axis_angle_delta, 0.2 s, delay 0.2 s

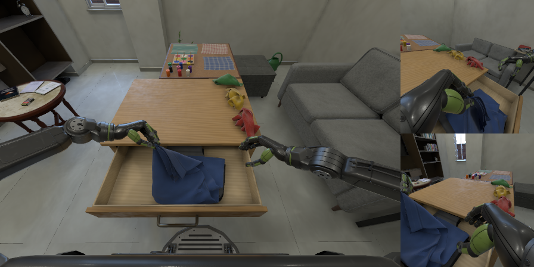R 381 -166 876, 0 65 -76, 98 17 14, 50, tips 15 14 124, 21 79 125, 4 79 125, -13 80 122, -28 81 109. L 411 160 908, -31 -71 -64, -86 49 -14, 0, tips 15 -36 125, 22 -51 126, 1 -50 126, -12 -47 122, -28 -49 109. Base. Head 0 50. Camera 98 0 1336, 64 0 -77, 0 -100 0

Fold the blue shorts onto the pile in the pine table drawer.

right position: 0.1 0.0 0.2; gripper: 5.0; thumb: 0.0 0.0 0.0; index: 0.0 0.0 0.0; middle: 0.0 0.0 0.0; ring: 0.0 0.0 0.0; little: 0.0 0.0 0.0
left position: 0.0 0.0 0.5; rotation: -0.42 0.53 0.74 2.4; thumb: 0.6 -3.9 -2.0; index: -0.3 2.3 -1.1; middle: 0.3 1.1 -0.6; ring: 0.0 -0.1 0.0; little: 0.0 -0.1 0.0
base: 0.0 0.0 0.0
